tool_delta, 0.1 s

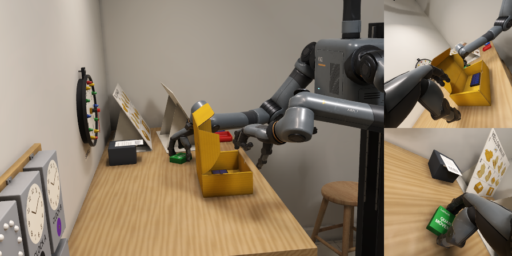R -74 513 1666, -2 100 -1, -80 -1 59, 55, tips 16 8 124, 26 79 125, 6 80 125, -13 41 61. L 152 369 1191, -31 87 39, 54 50 -68, 72, tips 17 -2 124, 28 -91 125, 6 -91 125, -13 -40 67. Base. Camera 1331, -1 23 97, 100 5 0

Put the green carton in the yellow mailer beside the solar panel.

R500500499500500500485t501511500i500494499m500495499r500500497 L500500500500500500501t500500500i500500500m500500500r500500501 B500500500
